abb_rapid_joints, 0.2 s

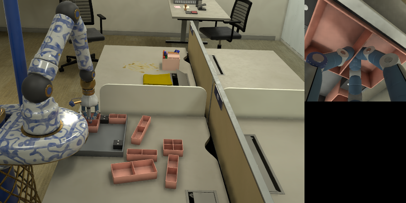R joints -74 41 -2 126 3 14 -26, 176 340 788, 1 0 -100, -10 99 -1, 0, tips 0 -10 146, 6 4 146, -5 3 146. Torso joints 553. Base. Camera 519 -1142 1664, -2 89 -45, 100 4 4
MoveAbsJ [-73.7,40.7,-2.2,125.6,2.7,13.7,-26.5], vmax, fine, tool0;
g_MoveTo 0.0;
Set_thumb [0.0,-10.1,146.4];
Set_index [6.4,3.7,146.2];
Set_middle [-4.9,2.7,146.1];
Set_torso [553.0];
Set_base [0.0,0.0,0.0];

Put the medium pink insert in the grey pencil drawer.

MoveAbsJ [-73.6,40.8,-2.2,125.5,2.7,13.7,-26.5], vmax, fine, tool0;
Set_thumb [0.0,-11.1,146.4];
Set_index [7.4,3.7,146.2];
Set_middle [-5.9,2.7,146.1];
Set_base [-0.1,0.2,0.0];
